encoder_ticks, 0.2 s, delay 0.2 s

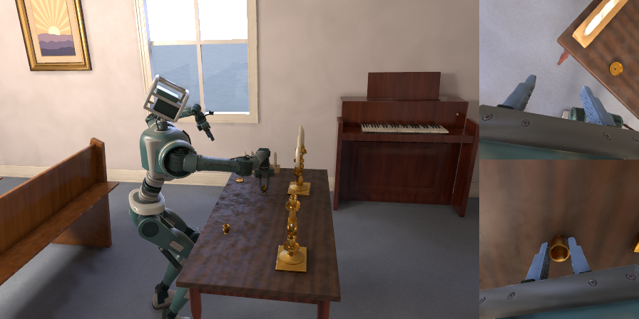R joints 79 15 -89 66 -99 85 -24, 550 -73 34, 0 -1 -100, 97 -25 0, 29. L joints 73 95 -53 128 -90 84 34, 378 389 236, 41 -1 -91, 0 -100 1, 73. Torso joints 296. Base. Camera -242 -1885 930, 32 88 -34, 94 -35 -3
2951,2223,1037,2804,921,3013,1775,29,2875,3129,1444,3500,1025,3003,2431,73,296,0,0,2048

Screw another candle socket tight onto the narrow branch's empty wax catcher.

3001,2324,1058,2905,957,3070,1684,0,2875,3129,1444,3500,1025,3004,2431,73,296,0,0,2048
